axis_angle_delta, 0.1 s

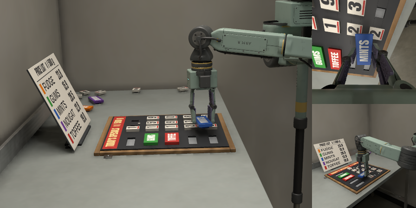R 549 281 67, 0 0 -100, -100 -9 0, 41. Base. Camera 742 1830 485, -3 -97 -23, -100 4 -4

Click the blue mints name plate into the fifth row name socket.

position: -1.6 5.0 -1.0; rotation: 0.07 0.04 -1.00 6.5; gripper: 3.3
base: 0.0 0.0 0.0
